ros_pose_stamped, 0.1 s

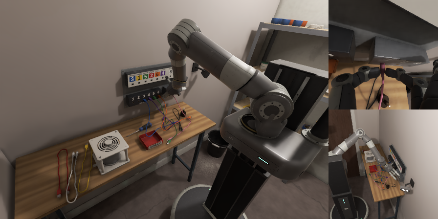R -62 -689 986, -30 -63 -72, -93 4 35, 10, tips 0 -19 156, 30 126 156, 0 15 159, -30 126 156. Base. Camera 658 162 1562, -52 -66 -55, -81 58 7
pose: {position: {x: -0.0616, y: -0.6894, z: 0.9857}, orientation: {x: 0.685, y: -0.623, z: 0.112, w: 0.360}}
gripper: {position: 0.0104}
thumb: {thumb_x: 0.0000, thumb_y: -0.0191, thumb_z: 0.1563}
index: {index_x: 0.0303, index_y: 0.1255, index_z: 0.1558}
middle: {middle_x: 0.0000, middle_y: 0.0146, middle_z: 0.1585}
ring: {ring_x: -0.0303, ring_y: 0.1260, ring_z: 0.1555}
base: {forward: 0.0000, left: 0.0000, turn_left: 0.000}

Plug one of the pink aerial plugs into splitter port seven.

pose: {position: {x: -0.0549, y: -0.6801, z: 0.9994}, orientation: {x: 0.685, y: -0.623, z: 0.111, w: 0.359}}
gripper: {position: 0.0139}
thumb: {thumb_x: 0.0000, thumb_y: -0.0214, thumb_z: 0.1557}
index: {index_x: 0.0303, index_y: 0.1255, index_z: 0.1559}
middle: {middle_x: 0.0000, middle_y: 0.0153, middle_z: 0.1580}
ring: {ring_x: -0.0303, ring_y: 0.1263, ring_z: 0.1552}
